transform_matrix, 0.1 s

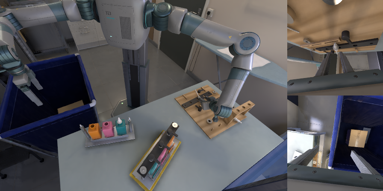R 565 -339 230, 0 0 -100, -70 -71 0, 128. L 129 621 69, -80 -20 -57, 37 -91 -21, 36. Base. Camera 865 381 789, -64 -20 -74, -30 95 1
right matrix: 0.710 -0.704 -0.002 0.565 -0.704 -0.710 -0.002 -0.339 0.001 0.003 -1.000 0.230; gripper: 0.128
left matrix: 0.473 0.367 -0.801 0.129 0.373 -0.907 -0.196 0.621 -0.798 -0.206 -0.566 0.069; gripper: 0.036
base: 0.000 0.000 0.000

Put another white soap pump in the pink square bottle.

right matrix: 0.710 -0.704 -0.002 0.565 -0.704 -0.710 -0.002 -0.339 0.000 0.003 -1.000 0.230
left matrix: 0.466 0.365 -0.806 0.130 0.374 -0.907 -0.194 0.621 -0.802 -0.211 -0.559 0.045
